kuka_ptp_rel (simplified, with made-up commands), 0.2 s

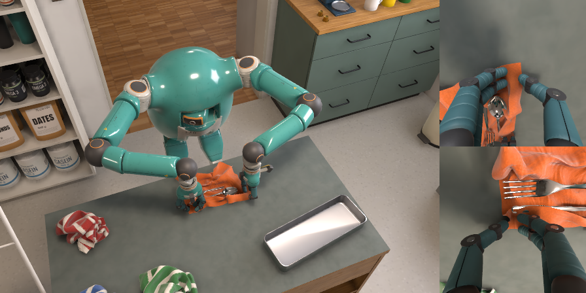R joints 110 62 -74 102 96 -88 -25, 511 -145 878, -1 1 -100, 0 100 1, 14, tips 0 -16 146, 12 15 147, -12 16 147. L joints 115 52 -78 96 -83 87 68, 516 80 877, 0 0 -100, 100 -3 0, 18, tips 0 18 146, 12 -17 146, -12 -16 147. Torso joints 383. Base. Camera 1274 -281 2101, -62 20 -76, 32 95 -1

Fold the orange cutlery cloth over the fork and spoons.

R: GRIP(6.4)
R: SET_thumb({thumb_x 0.0, thumb_y 3.2, thumb_z 0.0})
R: SET_index({index_x 0.0, index_y -4.4, index_z 0.1})
R: SET_middle({middle_x 0.0, middle_y 2.6, middle_z 0.1})
L: PTP_REL {A1 0.05, A2 0.10, A3 0.05, A4 0.04, A5 0.08, A6 0.09, A7 -0.04}
L: GRIP(8.6)
L: SET_thumb({thumb_x 0.0, thumb_y -3.1, thumb_z 0.6})
L: SET_index({index_x 0.0, index_y 3.0, index_z 0.1})
L: SET_middle({middle_x 0.0, middle_y 2.6, middle_z 0.2})
